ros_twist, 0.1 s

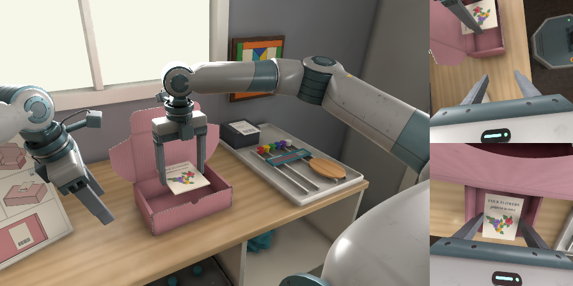R 617 64 109, 0 0 -100, 3 -100 0, 99. L 549 278 137, 13 -33 -94, -99 -4 -12, 75. Base. Camera 13 301 534, 78 -43 -46, -48 -88 1

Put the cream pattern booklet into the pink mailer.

right_twist: {linear: {x: 0.012, y: 0.000, z: -0.170}, angular: {x: 0.00, y: 0.00, z: 0.00}}
right_gripper: {position: 0.093}
left_twist: {linear: {x: 0.000, y: 0.000, z: 0.000}, angular: {x: 0.00, y: 0.00, z: 0.00}}
left_gripper: {position: 0.075}
cmd_vel: {linear: {x: 0.000, y: 0.000}, angular: {z: 0.00}}
